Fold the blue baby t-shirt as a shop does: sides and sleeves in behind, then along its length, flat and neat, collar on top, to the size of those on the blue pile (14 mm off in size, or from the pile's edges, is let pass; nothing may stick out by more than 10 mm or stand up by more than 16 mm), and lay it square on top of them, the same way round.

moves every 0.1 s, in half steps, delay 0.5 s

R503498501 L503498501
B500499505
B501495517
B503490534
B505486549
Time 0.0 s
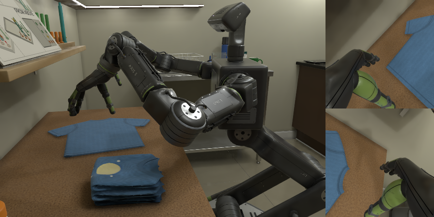C517 R432557546500600500400500508096t515488623i521606624m504606625r487607622l472604602e500542598 L443559441501600500600499492096t515512623i521394624m504394625r487393622l472396602e509553391

B506484560
B506482565
B506482566
B506483563
B505485554
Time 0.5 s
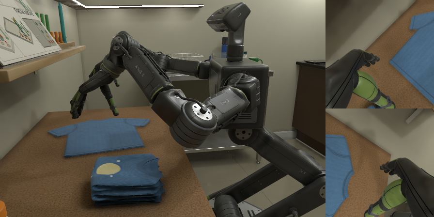C517 R428557536500600500400500499096t515488623i521606624m504606625r487607622l472604602e491542594 L449559433501600500600499501096t515512623i521394624m504394625r487393622l472396602e519553390

R501498502 B504489542
B502493526
B501497510
hold
hold
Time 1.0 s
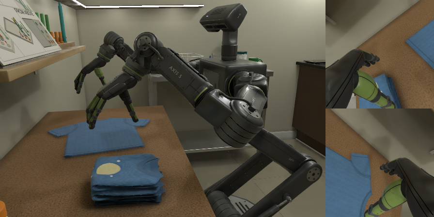C517 R422557510500600500403500475096t515488623i521606624m504606625r487607622l472604602e469542581 L466559414501600500597499525096t515512623i521394624m504394625r487393622l472396602e545553389

hold
hold
R504498505t500501500i500499500m500499500r500499500l500499500 L501498506t500499500i500501500m500501500r500501500l500501500
R521504508t500512501i500488501m500488500r500488500l500491505 L502498519t500489501i500512501m500512500r500512500l500509505
R539508512t500512501i500486501l500492504 L504498536t500488501i500514501r500512500l500508504
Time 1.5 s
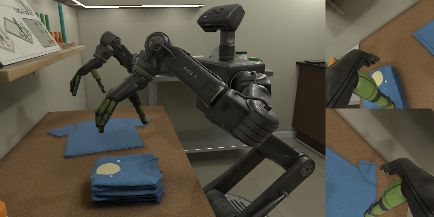C517 R421557504500600500404500471096t515488623i521606624m504606625r487607622l472604602e465542578 L470559411501600501596499529096t515512623i521394624m504394625r487393622l472396602e550553389

R550512516t500514501i500487501m500488500r500489500 L504498547t500486501i500513500m500512500r500512500
R557514517t500513500i500488500m500488500r500488500l501489503 L505500548t500487500i500512500m500512500r500512500l501511503
R560516518t500512500i500489500m500488500r500488500l500487502 L505502553t500488500i500512500m500512500r500512500l500513502
R561516517t500512500i500490500m500488500r500488500l500488501 L504504556t500488500i500512500m500512500r500512500l500512501
R564518518t500511500i500488500m500488500r500488500l500492499 L505506557t500489500i500512500m500512500r500512500l500508499
R564520518t500510500i500489500m500488500r500488500l500492499e507494530 L505506557500502500500t500490500i500507500m500512500r500512500l500508499
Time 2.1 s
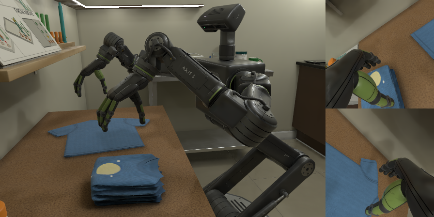C517 R427558506499600500404499471080t515499624i521593625m504595625r488596622l472596607e465543582 L470560416501600500596499529080t515501624i521407625m504405625r488404622l472404607e547553390

R564520518t500508500i500494500m500495500r500495500l500497500e509484529 L504508556501502502500t500492500i500505500m500505500r500505500l500503500e482492509
R561522517t500502500i500497500m500495500r500496500l500496500e510480526 L504512556t500498500i500503500m500504500r500504500l500504500e486484509
R559524516t500499500i500498500m500499500e508488516 L505514553i500501500m500501500r500502500e478490510
R557522517501502497500t500504499i500496499m500497499e504498514 L504516551t500495498i500504499m500504499e476498514
R552524515t500501500i500499500m500499500r500499500e504494514 L504520547t500498500i500501500m500501500e481496511
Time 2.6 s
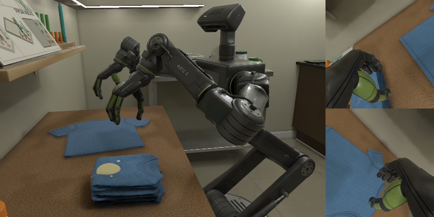C517 R443564510499600500404499471043t515517625i521575626m504577625r488577622l473578609e467545589 L471561431501600500596499529043t515483625i521426625m504424625r488423622l473422609e540553393

R548524513500500500500t500502500i500501500e506486513 L504522542t500494499i500503500m500502500e486490509
R545524512e504492509 L503524539500502500500t501489498i500506499m500503499e486496509
R541524512 L503524534t500501500i500499500m500499500
R536522510 L503526530m500499500
R530522508e501498502 L503530525
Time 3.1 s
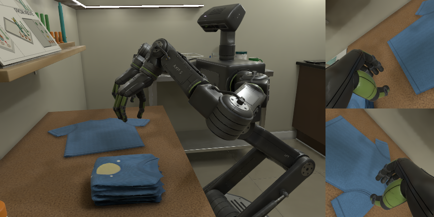C517 R460571515500600500404500472031t515523624i521568625m504570625r488571622l473573609e469542595 L472566445500600500596499529031t515476624i521431625m504430625r488429622l473427609e535551396

R525524506e503490501 L503530521
R520522506e502494504 L504530518
R516520506499502498500 L502530514
R513518505 L502530510
R510518502 L502526508499502503500
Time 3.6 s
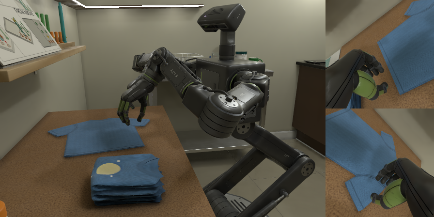C517 R470578518499600500404499472031t515524624i521570626m504570625r488571622l473573609e469541596 L473573454501600500596499528029t515475624i521431625m504430625r488429622l473427609e531552399

R507516501 L503526505
R505514502 L504524503500500500500
R503512501 L503520501
L501510502
hold
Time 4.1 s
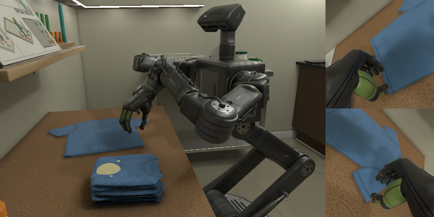C517 R475584519500600499404500473031t515524624i521570626m504570625r488571622l473573609e469542597 L473582458500600500596500528031t515476624i521430625m504430625r488429622l473427609e530557400

hold
R503498501 L502498499
hold
R502502499501500502500 L502502499
R500506500 L502506499499500503500
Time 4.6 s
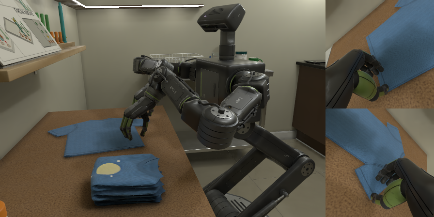C517 R475587519500600500404500472031t515524624i521570626m504570625r488571622l473573609e469544597 L473587459500600500596500527031t515476624i521430625m504430625r488429622l473427609e531559400

R500508500499500503500 L502510499
R502510499 L502512499499500503500
R502512499499500503500 L500512500499500503500
R500512500499500503500 L500512500499500503500
R500508500499500503500 L502510499499500503500
R500506500 L502508499
hold
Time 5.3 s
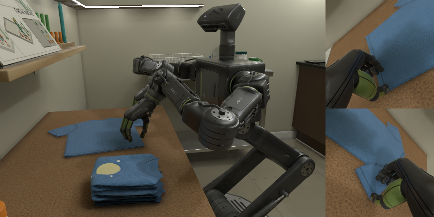C517 R475589519499600500404499472031t515524624i521570626m504570625r488571622l473573609e469545596 L473589458499600500596501527031t515476624i521430625m504430625r488429622l473427609e531560399

hold
hold
R503498501
L503498501501500502500
R504496500 L503496501
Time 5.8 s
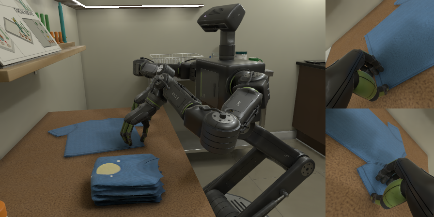C517 R475592519497600499404497472031t515524624i521570626m504570625r488571622l473573609e469547596 L473593458497600499596503527031t515476624i521430625m504430625r488429622l473427609e533562399

hold
R503498501 L503496501
hold
hold
R501502502 L503502501
R501506502 L503504501
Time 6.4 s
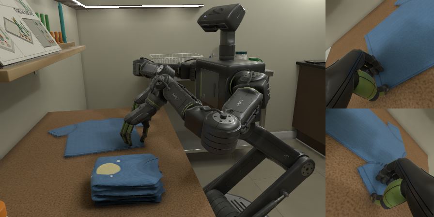C517 R475592519497600499404497473031t515524624i521570626m504570625r488571622l473573609e469547596 L473592458496600499596504527031t515476624i521430625m504430625r488429622l473427609e533562399

L503504501
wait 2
Rt500499500
L500498500
L497500499
L496504500
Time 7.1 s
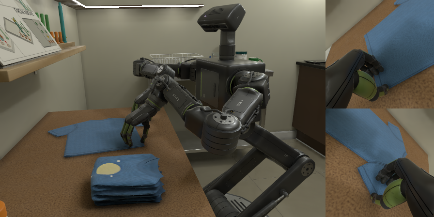C517 R475592519497600499404497473031t515524624i521570625m504570625r488571622l473573609e469547596 L473593458496600499596504527031t515476624i521430625m504430625r488429622l473427609e533563399

hold
hold
R498502501t500503501i500495500m500495500r500495500l500495500 L497502499t500496500i500504500m500504500r500505500l500504500
R497502499t500504500
R496502500i500494500m500495500r500494500l500495500 L496502500i500504500m500504500r500505500l500505500
R495504498t500507500i500494500m500494500r500494500l500495500 L495502498t500496500i500504500m500504500r500505500l500505500
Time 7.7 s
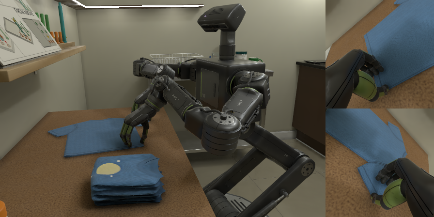C517 R475592519497600499404497473031t515524624i521570625m504570625r488571622l473573609e469547596 L472594458496600499596504527032t515477624i521430625m504430625r488429622l473427609e533563399

R495504498i500494500m500495500r500494500l500495500 L495502498i500504500m500504500r500505500l500505500
R496502500t500501500i500494500m500494500r500494500l500495500 L495502498t500496500i500504500m500504500r500505500l500505500
R494504501i500494500m500494500r500494500l500495500 L495502498t500495500i500505500m500504500r500505500l500505500
R493504499i500494500m500494500r500494500l500495500 L493502499i500505500m500504500r500505500l500505500
R495504498i500493499m500494499r500494500l500495500 Lt501494500i500505500m500505500r500505500l500505500
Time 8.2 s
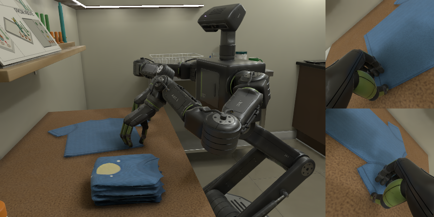C517 R474592518497600499404497473024t515525625i521563626m504564626r488564622l473567609e469547596 L472594458497600499596504527025t515475624i521435625m504435625r488436622l473433609e533563399

R496504500i500493499m500494499r500494500l500495500 L496502500t501494500i500505500m500505500r500506500l500505500
R496504500i500494499m500495500r500494500l500495500 Lt501493500i500505500m500505500r500506500l500505500
Ri500495499m500495500r500495499l500494500 Lt500493500i500506500m500505500r500506500l500505500
Rm500495500l500494500 Lt500493500i500506500m500505500r500506500l500505500
Rt502521496i499495498m500497498 Lt500492499i500507499m500505500l500506500
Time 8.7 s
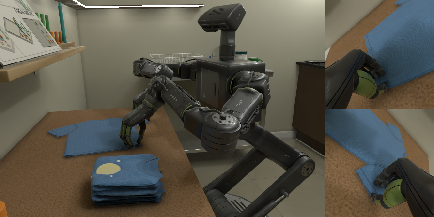C517 R473592518497600499404497473017t514522625i521554626m504555626r488554622l472559609e469547596 L470593457496600499596504527015t514471625i521442625m504442625r488444622l473441609e533563399

Rt503534490i498489495m501495497r500499500 Lt500491499i500506498m500505500
Rt505541483i498484492m501493495 L500502500m500505500
Rt504529486i499485492m501493496 Lt501486496i499507498m500503498
Rt505527487i500482491m500494497 Lt503474489i498514494m501506496
Lt505462481i497520490m501510494
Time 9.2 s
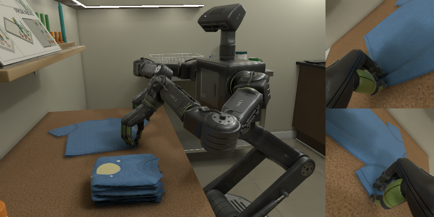C517 R473592518497600499404497473011t514522625i521547625m504548625r487548621l472551610e469547596 L470593457496600499596504527002t515465625i521448626m504448626r487452622l472448610e532563399

Rm499494497 Lt505461480i498521490
Rt504526487m500493497
R502496499 L502500499
R500490500t504526487 L500496500499500498500
R497484499501500497500t504526487i497481490 L499492498500500496500
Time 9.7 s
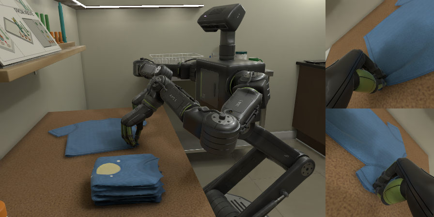C517 R472593518497600499404497473000t515541622i521547625m505544623r487547621l472549609e469548596 L470593457496600499596504527000t514463625i520451625m504451625r488453622l472451609e532563399

R495480498502500495500 L500490500502500495500
R495476498502500495500 L500488500502500495500
R493476499500500496500 L500486500500500496500
R495476498500500496500 L500484500500500496500
R495480498501500497500 L500488500
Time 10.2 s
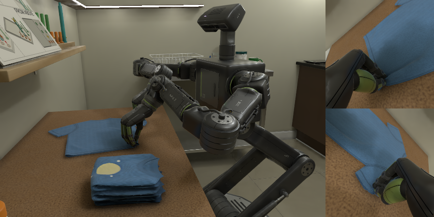C517 R472591518498600499404498473000t515542622i522548625m506543623r487547621l472549609e469547597 L470593457498600499596502527000t514461625i521451625m504451625r488453622l472451609e532562399

R497484499501500497500 L500492500501500497500
L500494500e499490498
hold
hold
hold
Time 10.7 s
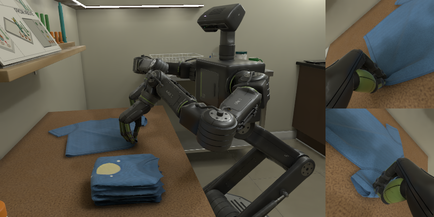C517 R470586517502600500404502472000t516542622i521548625m506543623r487547621l472549609e469543597 L469590457502600500596498527000t513460625i521452625m504451626r488453622l472451609e530561400

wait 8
L503498501
hold
R499492498502500499500
R495486498501500497500 L500496500501500497500
R492484497501500497500 L497494499502500495500
R490482498500500496500 L498494501502500495500
R488480497502500495500 L498494501500500496500
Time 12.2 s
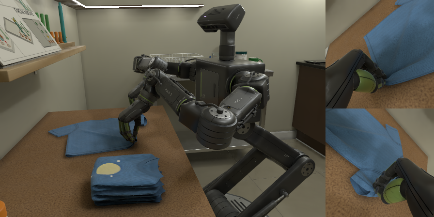C517 R470585517503600500404503473000t516542622i521548625m506543623r487547621l472549609e470543597 L469589457503600501596497527000t513460625i521452625m504451626r488453622l472451609e530559400

R485480496502500495500 L497492499502500495500
R482482495502500495500 L497492499502500495500
R480482494502500495500 L497494499502500495500
R477482493502500495500 L496496500502500495500
R476484491501500493500 L495496498502500495500
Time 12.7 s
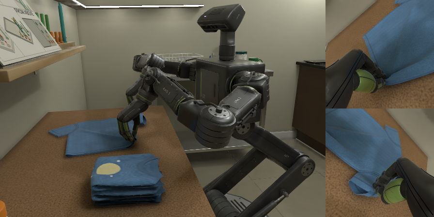C517 R467581517507600502404507473000t516542622i521548625m506543624r487547621l472549609e470541596 L469589457507600502596493527000t513460625i521452625m504451626r488453622l472451609e529559401

R472486491501500493500 L495496498501500493500
R470488492502500495500 L495496498501500493500
R470490492502500495500i498484492m499498497r500504500l500503500 L495496498503500492500
R467492491501500493500 L495496498503500492500
R466494489503500492500t503524488i498484492m499499498l500503500 L493496499501500493500
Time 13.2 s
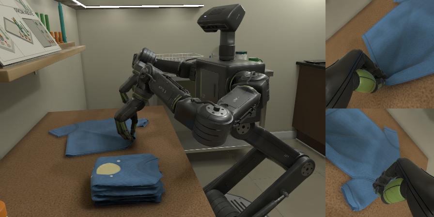C517 R461576515513599504405514473000t516542622i521548625m506543624r487547621l472549609e469539595 L467588457513599504595487527000t513460625i521452625m504450626r488453622l472451609e528558402

R466496489503500492500t502515492i499488494m499500499 L493498499501500493500
R464500489501500493500t501506497i500492497m499502501 L493498499501500493500
R464502489502500495500t500497500i500497499m499504502 L493498499503500492500
R464504490502500495500t499493501i501499500m499505502 L493500499503500492500
R464508490501500493500 L495502498501500493500
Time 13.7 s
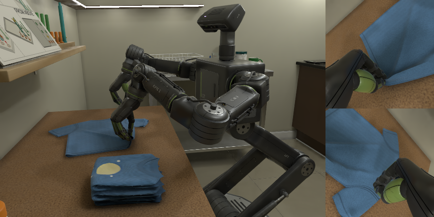C517 R452574512521598506406521473000t515544621i521550625m505545623r487551621l472552609e468539591 L465587456520598506594479527000t513460625i521452625m504450626r488453622l472451609e526557403

R467512491501500493500 L495502498501500493500
R469512490502500495500t501509497i499495498m500498499 L493502499502500495500
R470514492502500495500t503522491i498488494m501494497 L493502499502500495500
R472516493502500495500t500495502i500503501m500501501 L495502498501500493500
R474518492502500495500t500495503 L495502498501500493500
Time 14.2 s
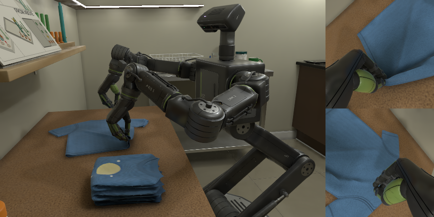C517 R442575509528596508408529474000t514538622i522550626m504550625r487551621l472553609e466540585 L463587456528596508592471526000t513460625i521452625m504450626r488453622l472451609e523557405

R477518493502500495500m500502501 L496502500502500495500
R480520494502500495500t500500501 L497504499502500495500
R482520495502500495500t501502501i500499500 L497504499501500493500
R485518496502500495500t501503501 L497504499502500495500
R488518497500500496500t501503500 L496502502502500495500
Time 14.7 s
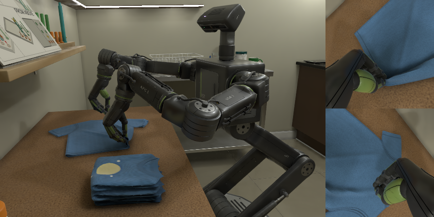C517 R434580507533594509410535474000t514540622i521551626m504549625r487551621l472553609e465542581 L462588455533594509590466526000t513460625i521452625m504450626r488453622l472451609e522557407

R489518496501500497500t500504500i500499500 L498502501
R492516497501502497500t502515495i499492497m501496498 L498502501501500497500
R497510499t504526488i498485493m501493496
R500502500500500500500t504525488
Rt503520490i498488494
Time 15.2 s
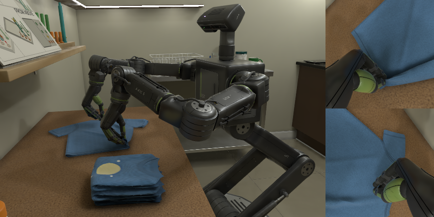C517 R429586505539591511412541474000t515539625i521551626m504550625r487551621l472553609e464544574 L460590455539591511588459525000t513460625i521452625m504450626r488453622l472451609e520557409

Rt502510495i499492497m500497499
R503498501t501501499i499497499m500499500 Lm501511494
Rt500498500i500499500m500500501
hold
Rt500500499m500500499
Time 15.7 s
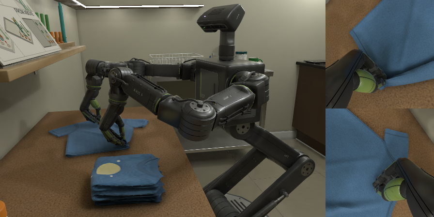C517 R427589505541591511413542475000t514545623i522550626m504549625r487551621l472553609e464546573 L460590455540591511587458524000t513460625i521452625m504450626r488453622l472451609e519557409

Rm500500499
R508492503499500503500t500494501i501506501m499508501r499507501l499507501
R515486504498500505500t500481502i501518502m499519502r499518501l498516501
R522482505497500508500t500474501i501528500m500527500r500522501l499523500
R529482506498500510500t500479500i499520499r501521499l501521499
R535484508498500510500i498513498m501512499l502511499
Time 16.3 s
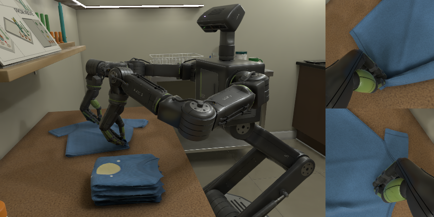C517 R427589505540591512413542475000t514541623i522551626m504549625r487551621l472553609e464546573 L460590455540591511587458524000t512460624i521452625m502451625r488453622l472451609e519557409

R542484509498500510500l502506499
R548484513496500511500t501499500i499502499m500502500
R553486513496500511500r500501500
R557488513496500511500l500501500
R561490513497500512500
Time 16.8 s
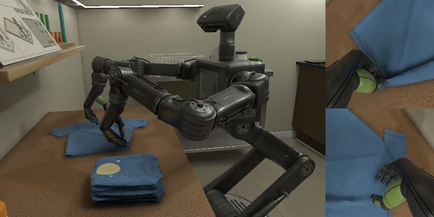C517 R432585506534593510410535475045t514516624i522576626m504576625r487576622l471578610e465544579 L460590455540591511587458524000t512460624i521452625m502451625r488453622l472451609e519557409

R564494514497500512500
R564496514497500512500
R560500514497500512500
R557504513497500512500
R552508511496500511500
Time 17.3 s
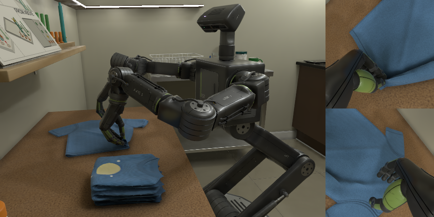C517 R446582509523597507407524474050t515514624i521579625m504579625r488580621l473582609e467543588 L460590455540591511587458524000t512460624i521452625m502451625r488453622l472451609e519557409

R546510509496500511500
R539514508496498511500
R532514507498498510500
R525516506498500510500
R517516503498500510500
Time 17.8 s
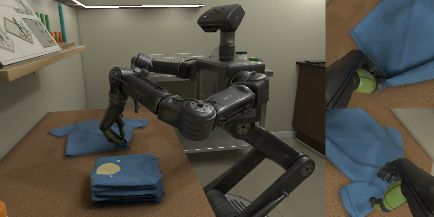C517 R462583512511599503404511473050t515514624i521579625m504579625r488580621l473582609e468543593 L460590455540591511587458524000t512460624i521452625m502451625r488453622l472451609e519557409

R512516501499500507500
R507514501498500505500
hold
R503500501
hold
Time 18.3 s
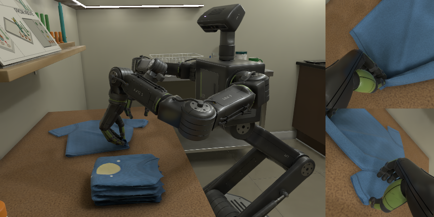C517 R470587514500600500404500472050t515514624i521579625m504579625r488580621l473582609e468545593 L460590455540591511587458524000t512460624i521452625m502451625r488453622l472451609e519557409

hold
R500502500
R498508501
R499510503
R499510503
R498510501
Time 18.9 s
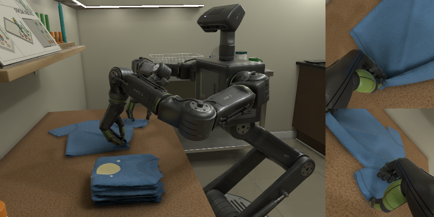C517 R471590514497600499404497472050t515514624i521579625m504579625r488580621l473582609e468546592 L460590455540591511587458524000t512460624i521452625m502451625r488453622l472451609e519557409

R500508500
R501506502
Rt500501501
hold
R501506502501500502500
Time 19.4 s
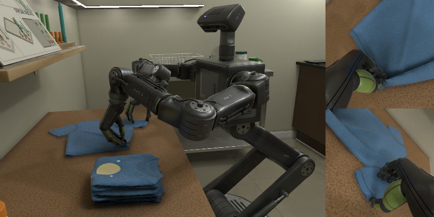C517 R470592514497600499404497472050t515514624i521579625m504579625r488580621l473582609e468547593 L460590455540591511587458524000t512460624i521452625m502451625r488453622l472451609e519557409

Rt500502500
Rt500506500i500495500m500495500r500495500l500495500
Rt500505500
R500506500i500495500m500495500r500495500l500495500
Rt500505500i500496500m500495500r500495500l500495500
R498508501t500501500i500496500m500495500r500495500l500495500
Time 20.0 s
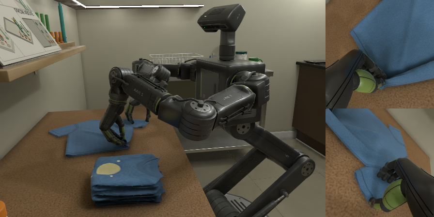C517 R470592514497600499404497472051t515513624i521579625m504579625r488580621l473582609e468548593 L460590455540591511587458524000t512460624i521452625m502451625r488453622l472451609e519557409

R496508502i500496500m500495500r500495500l500495500
R498508501500500500500i500496500m500495500r500495500l500495500
R498508501t500502500i500496500m500495500r500496500l500495500
Ri500496500m500495500r500495500l500495500
R498506501i500496500m500495500r500496500l500495500
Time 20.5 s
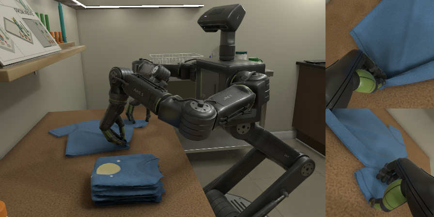C517 R470592514497600499404497472045t515512625i521572625m504571625r488572621l472574609e468548593 L460590455540591511588458524000t512460624i521452625m502451625r488453622l472451609e519557409

Ri500496500m500495500r500496500l500495500
Ri500495500m500495500r500495500l500495500
R501508502i500495500m500495500l500495500
R498508501i500495500m500495500r500495500l500495500
Ri500495500m500495500r500495500l500495500
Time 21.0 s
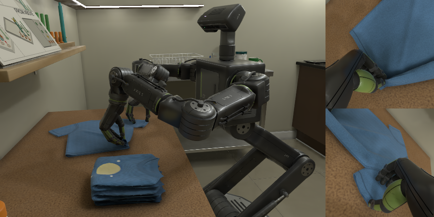C517 R469593514498600499404498472042t515509624i521567625m504565625r488564621l472566609e468548593 L460590455540591511587458524000t512460624i521452625m502451625r488453622l472451609e519557409

R501508502502500499500i500494500m500495500r500495500l500495500
R501508502i500494500m500494500r500495500l500495500
R501508502i500493500m500494500r500495500l501494500
Ri500492499m500494500r500495500l501494500
Ri500492499m500494500r500495500
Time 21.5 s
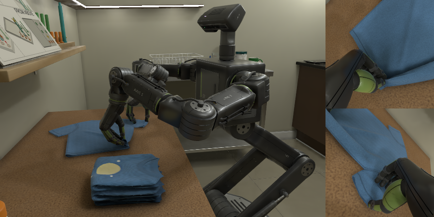C517 R468593514497600499404497472037t515508624i521561626m504559626r488557621l472558609e468548593 L460590455540591511587458524000t512460624i521452625m502451625r488453622l472451609e519557409

R505510502501500497500i500492498m500494499r500496500
Rt500514499m500497499
Rt502529495i499489495m501495497
Rt503541490i498485493m501492496
Rt504539487i498484492m501490495
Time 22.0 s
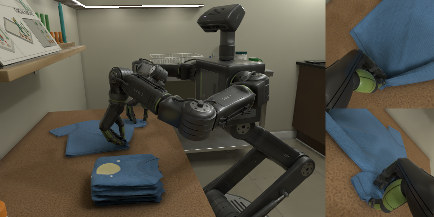C517 R467592513497600499404497472026t515511625i521553626m504552626r487550622l473549609e468548593 L460590455540591511587458524000t512460624i521452625m502451625r488453622l472451609e519557409

R501504502t503530488i498485492m500491496
Rt504530488m500492497
Rt504531488
Rt504532487
Rt504532487
